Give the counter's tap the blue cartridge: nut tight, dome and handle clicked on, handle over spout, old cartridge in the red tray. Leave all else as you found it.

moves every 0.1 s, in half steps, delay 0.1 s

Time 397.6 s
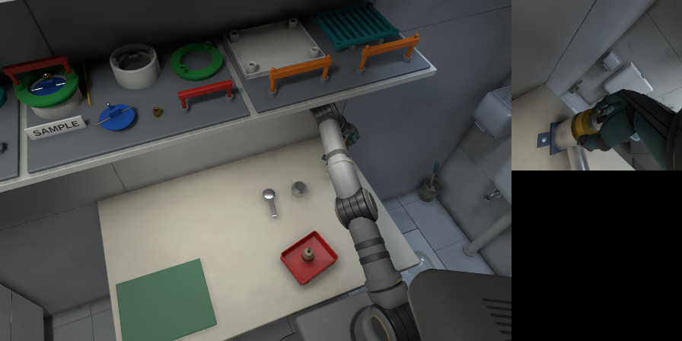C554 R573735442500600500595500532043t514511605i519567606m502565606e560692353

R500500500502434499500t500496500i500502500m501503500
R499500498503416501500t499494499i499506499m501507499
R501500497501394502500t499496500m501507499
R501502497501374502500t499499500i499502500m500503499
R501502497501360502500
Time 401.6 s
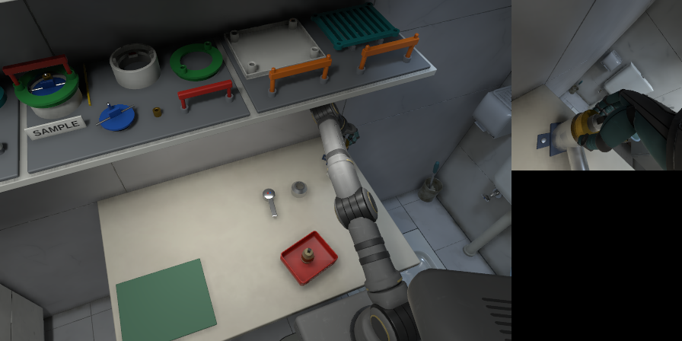C554 R574735442500600500595500532039t514512604i519564605m504563605e560691353

Rt500512498i499491498m500495499
R497500499500502500500t500499500i501500500m501500500
Rt500499500i501501500m500501500
Rt500498500i500501500m500501500
R498500501500484500500t500498500i500501500m500502500
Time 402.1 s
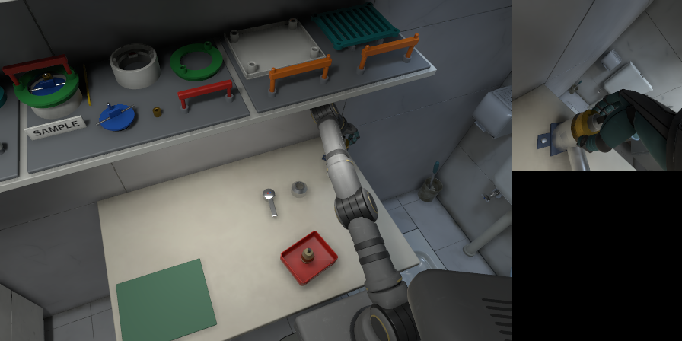C554 R574735442500600500595500531043t514510604i519567605m503565605e560692353

R500500500500460500500t500496500i500503500m500503500
R499500498500438500500t499495500i499506500m500507500
R501500497500422500500t499497500i499505500
R501500497500400500500t499499500i499502500m500503500
R499500498498378501500t499501500
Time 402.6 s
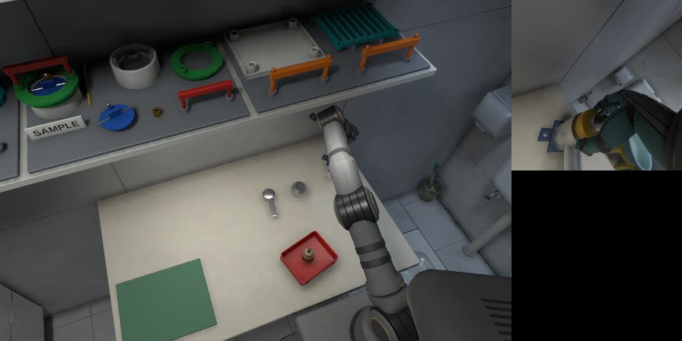C554 R573736442500600500581500559054t514505604i518572605m503572605e557681348

R499500498498364501500
R499500498500356500500
R499498498503354501500
R500494500505354502500
R502490504505354502500
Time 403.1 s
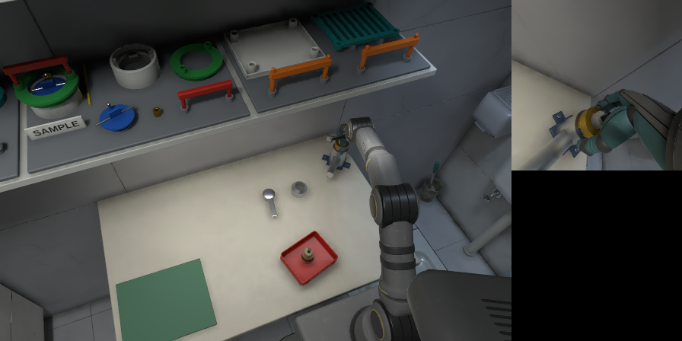C554 R573737441501600497503503600053t513506604i518572605m503572605e572666342

R503486505504358505500t500504500i500497500m500497500
R504488505504374505500t500506500i500495500m500495500
R506490504503392505500m500495500
R505494502503406505500t500505500i500495500m500495500
R504498500500428504500t499499500i500495500m500495500
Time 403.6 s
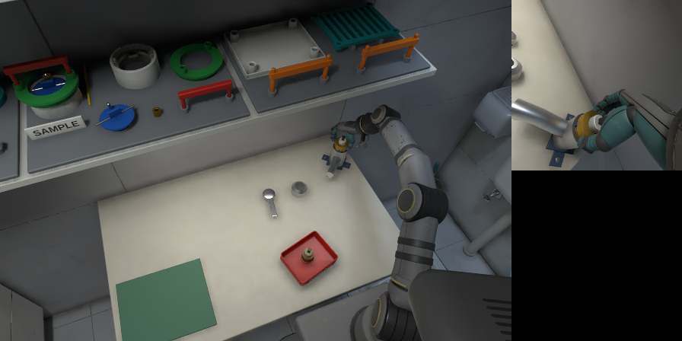C554 R573735442501600500426501567045t513510604i518567605m503567605e593677348

Ri500495500m500495500
Rt499500500i500499500m500495500
Rt500507500i500496500m500499500
R503502496500500500500t501519498i500489498m500496499
R504502498499504498500t502529493i499481495m501491497
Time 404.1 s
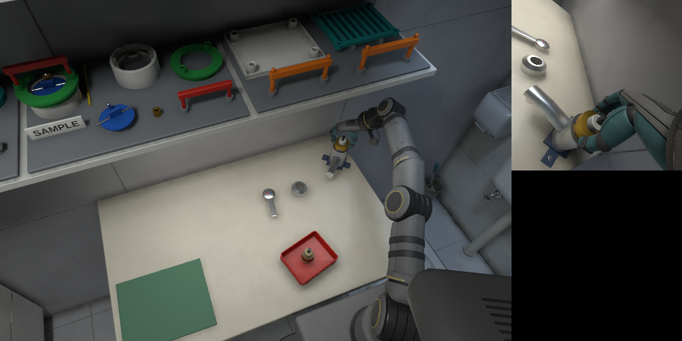C554 R573735442500600500412500547042t513510605i518565606m503564606e592691355

R502502499499520498500t502530492i499479494m501489496
R500502500499546498500t502530492i499478494m501487496
R502500499500570500500
R504500498500594500500m500489497
R503502496500614500500t503531491
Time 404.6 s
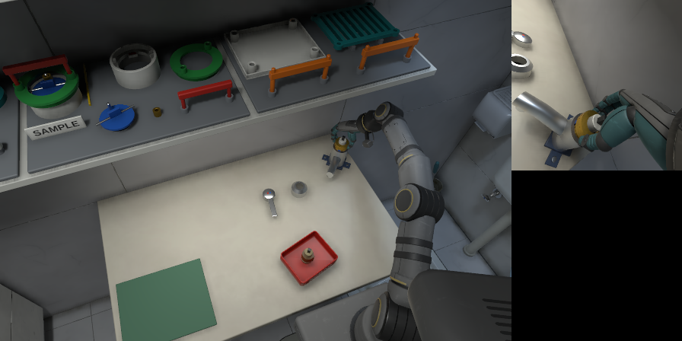C554 R573735442501600500425500566039t513512605i518563605m503563605e594682351

R503504496500630500500
R503504496500640500500
R503504496500642500500
R503502496500644500500
R504500498502644499500
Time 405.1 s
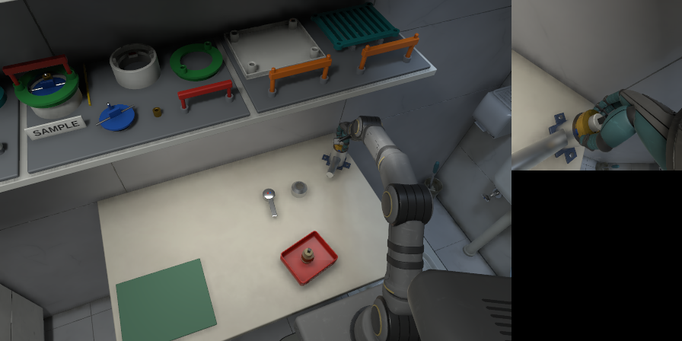C554 R573736442500600498502502600039t513513604i518565605m502565605e579666342

R502500499501646497500t503528493i499476494m501486497e383562519
R499500498503638496500
R499500498502624495500
R497500499500610496500t501530492i498478494m501489497
R496500497499586498500
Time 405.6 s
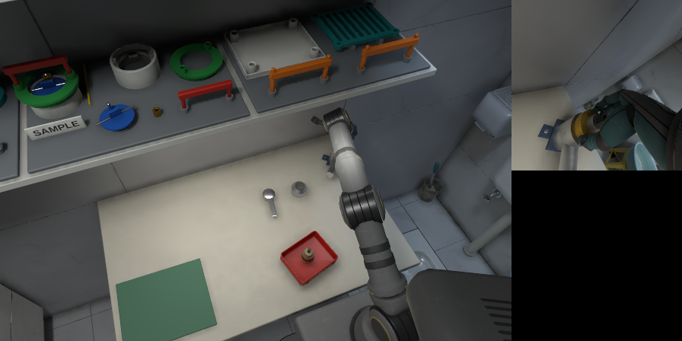C554 R574735443499600500580501560039t514511605i519563605m503562605e558676345

R496500497499556498500
hold
hold
hold
hold
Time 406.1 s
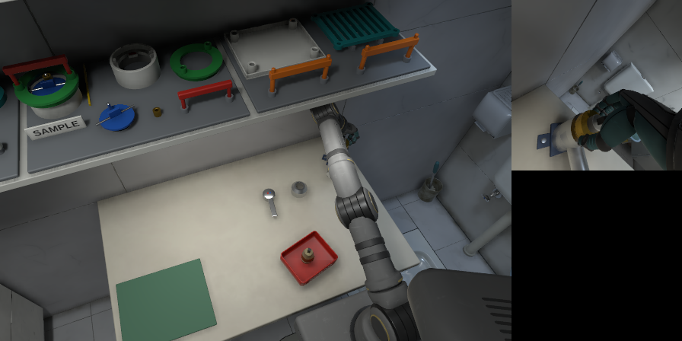C554 R574735442500600500595500532039t513512605i518563605m503563605e560691353

hold
R498500496500500500500t501518497i499488498m501494499
R496502497500502500500t500502500i500499500m500499500
Rt500499500i500501500m500501500
R497502499498500501500t500498500i500501500m500501500
R500502500498478501500t500498500i500501500m500501500
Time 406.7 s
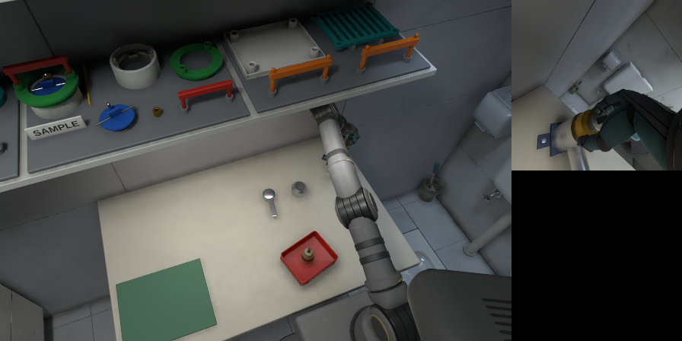C554 R574735442500600501595500531042t514510605i519566606m503565606e560691353

R500500500498452501500t500497500i500501500m500502500
R499498498500430500500t500494500i499507500m500507500
R498498496500410500500t499496500i499506500
R499500498500390500500t499499500i499504500
R499502498501372502500
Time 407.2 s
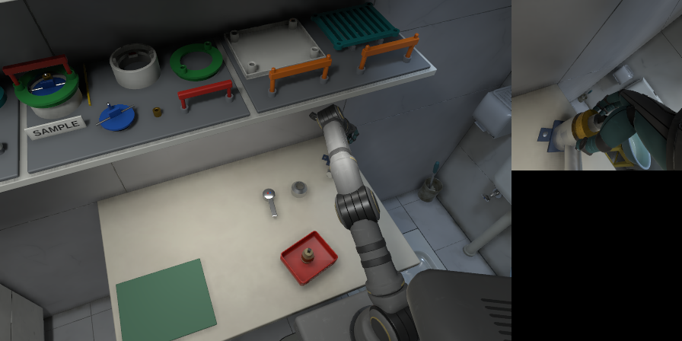C554 R573736442500600499581501558053t513505605i518572606m503571606e557679347

R499502498501360502500
R499500498503354501500t500501500i500499500
R500496500503354501500
R501492502504354500500
R502488504505354502500
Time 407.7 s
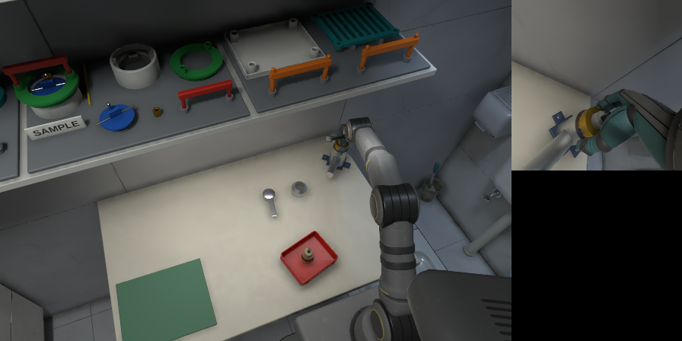C554 R573737442500600497505503600053t513506605i517572606m503572606e575666342

R504488505504362505500t500504500i500496500m501495500
R506488504503380505500
R506492504503400505500t500504500m500495500
R507496501500414504500t500504500i500495500m500494500
R506500499500440504500t500499500m500494500
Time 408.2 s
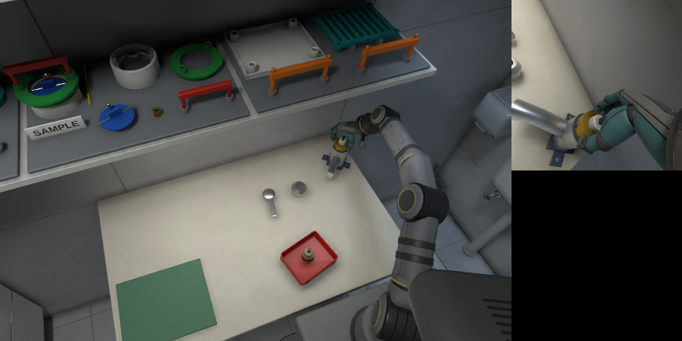C554 R573736442502600499427502568046t513509605i517568606m504568606e594679349

Ri500495500m500494500
R503502496500488500500t500503499i500497499m500498499
Rt500516498i500489498m500495498
R503500496500502500500t501527495i500482496m500491497
R501500497500508500500t502529493i500479495m501488497
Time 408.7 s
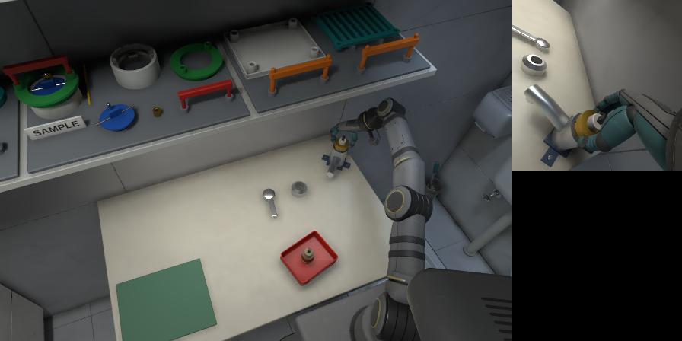C554 R573735442500600500412500547041t513511604i517565605m503564606e592691355

R499500498498530501500t503529492i499477494m501486496
R499500498497558499500
R501500497497584499500
R501502497499608498500t504530492i499479494m500488496
R502502495500626500500
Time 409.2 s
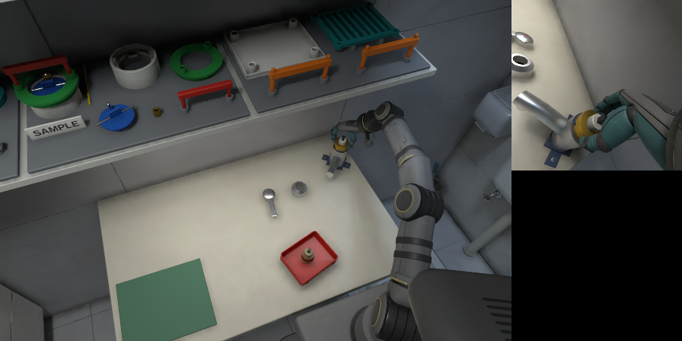C554 R573736443500600499424501565039t512511604i517563605m503563605e594681350

R502504495500638500500
R504502494500644500500
R505502496501646502500
R503500496503646501500
R503500496504648498500
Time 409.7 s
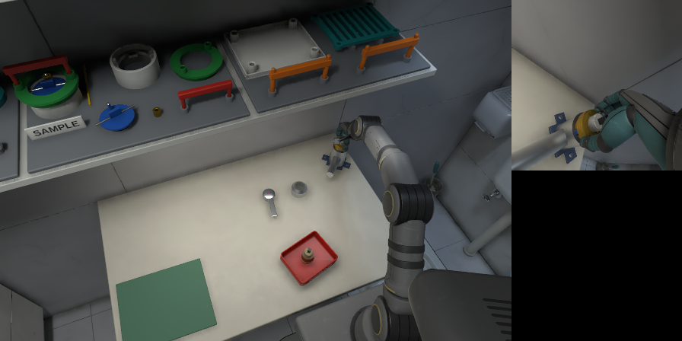C554 R573736442500600498501502600039t511512604i517565605m502564605e577666342

R501498497503644496500
R499498498503632496500
R499498498503618496500
R499498498503602496500
R498500496501574497500
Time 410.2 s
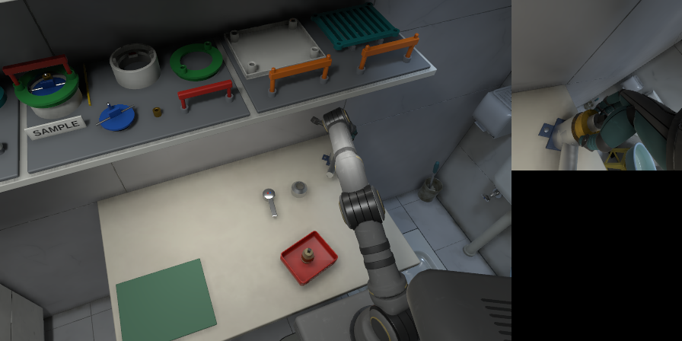C554 R574736442499600499579501561039t513512604i517564605m502563605e558678347

R498500496502544499500
hold
hold
hold
hold
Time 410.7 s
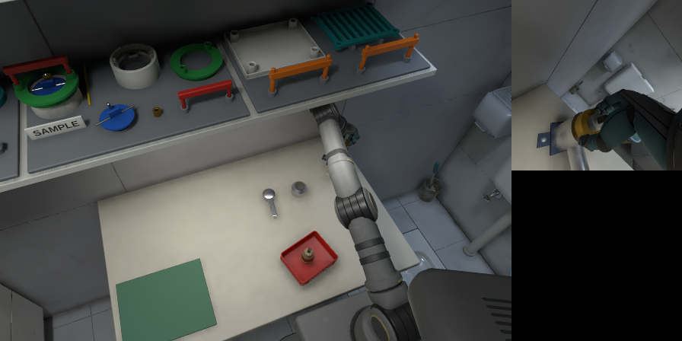C554 R574736442500600500594500533039t513512604i517565605m502563605e559690353

R497500499500502500500t502524495i500482496m501491498
R497500499500504500500t501509499i500493499m501496499
Rt500499500i500501500m500501500
R500500500501500502500
R500500500501480502500t500498500i499501500m500501500
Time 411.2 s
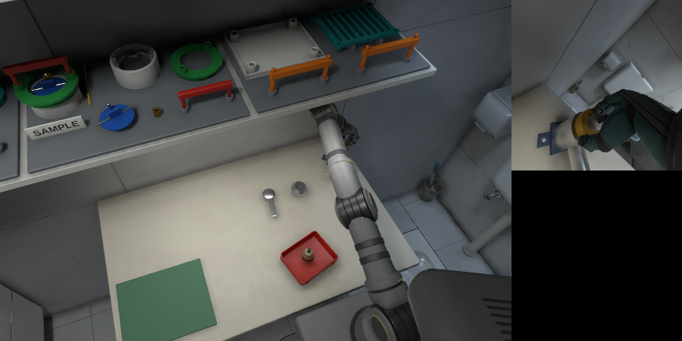C554 R573736442500600499595500532042t513511604i517567605m502565605e560692353

R501500502501456502500t500497500i499501500m500501500
R500498500502434499500t500494500i500504500m500504500
R502500499502412499500i501507500m501507500
R501500497500394500500t500497500i501505500
R501500497501378502500t499500500i501501500m501503500
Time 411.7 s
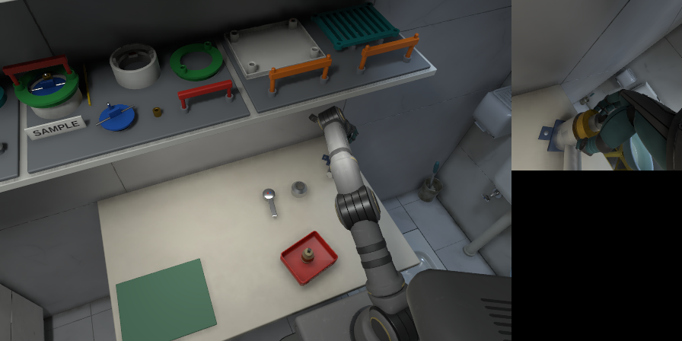C554 R573736442500600500577500563053t513506604i517573605m503571605e557680347

R499500498501370502500t500501500i500498500
R499498498503366501500m500499500
R500496500502366499500t500501500
R501494502503366501500
R502490504503366501500t500502500i500499500m500499500
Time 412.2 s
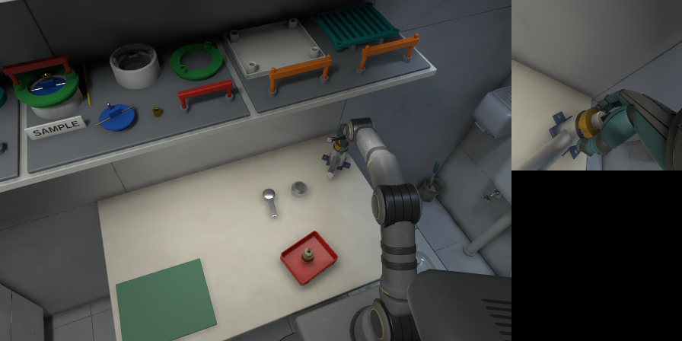C554 R573737442501600498502502600053t513506604i517572605m503572605e573666341

R504490505504364503500t500505500i500495500m500495500
R504488505504366505500t500505500
R508492503503394505500t500505500i500495500m500495500
Rt499500500i500495500m500495500
Rt499500500i500495500m500495500
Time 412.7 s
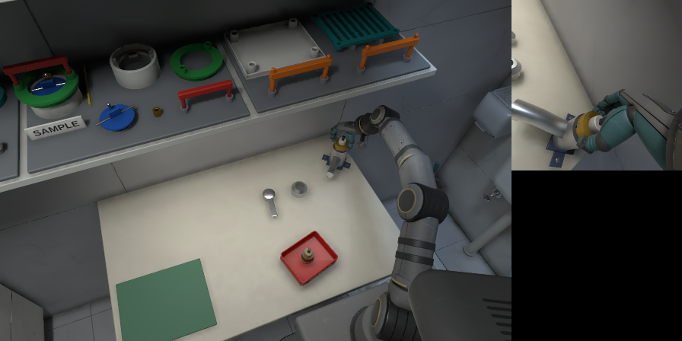C554 R573736442502600500427501569044t514510604i517566605m503567605e593677348

R504500498499492503500i500498500m500495500
R504500498t500509499i500495499m500498499
R504500498498504501500t501521497i500488498m500495498
R502500499498534501500t502531493i500481495m501491497
R502500499500576500500i499480495m501489497
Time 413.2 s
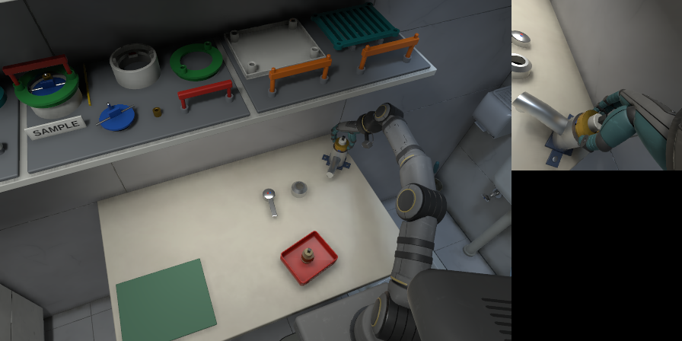C554 R573736442500600500423500564040t514512604i518565605m503565605e595681350

R501502497499614498500t502530492i499478495m501488497
R501502497499636498500i499479495
R504502498500644500500
R505502497503646501500t507530492m500487497
R505500497503636501500
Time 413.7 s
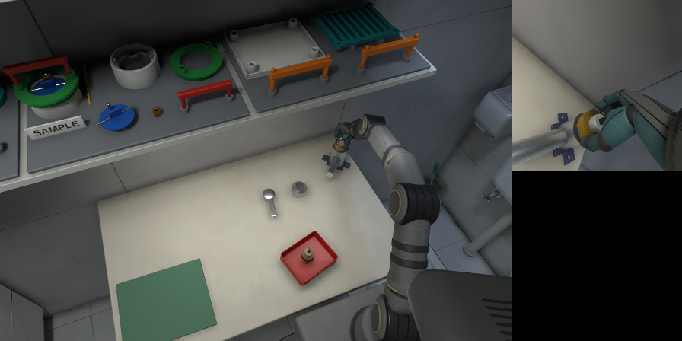C554 R573736442500600498488502599039t510513604i519564605m504565605e583667343

R504500498504622498500
R504498498503604496500
R504498498501588497500t510529492m500486496
R503498496501572497500
R499498498499558498500t515529492i496478494m500488497
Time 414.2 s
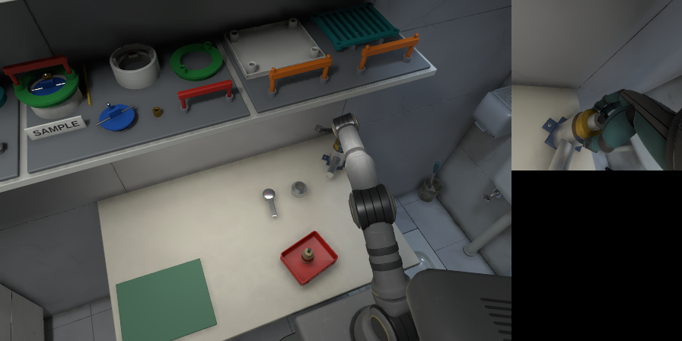C554 R574736442499600500557501582037t506514604i521564605m503564605e562670342

R496498500499542498500
Rt517530492m500492498
hold
Rt518530491m500495498
hold
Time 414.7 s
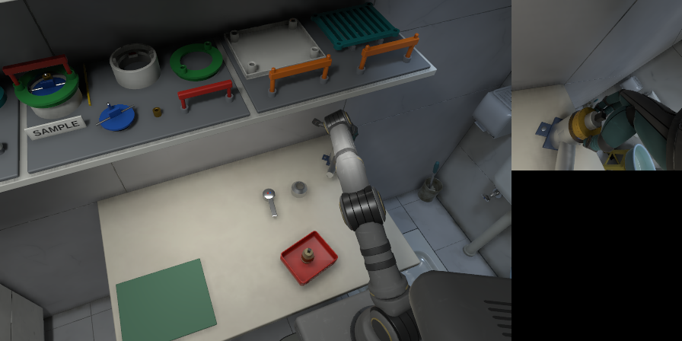C554 R575736441500600500574500567034t506515604i518564605m503559605e558675345

Rt519530490
Rt516527492i498480494
Rt509512498i499491498m500498499
R489500505t500499500i501500500m500501500
Rt500499500i501501500
Rt501498500i501501500m500501500
Rt502498500i500501500m500501500
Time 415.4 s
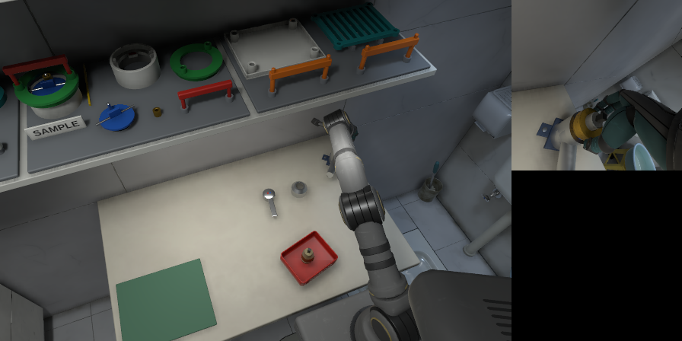C554 R574736442500600500574500567039t505512604i518566605m502562605e558675345

Rt502497500i500503500m500503500
Rt505492500i500509500m501510500
Rt505490501i500513500m502516500
Rt505493501i500508500
Ri500502500m501505500
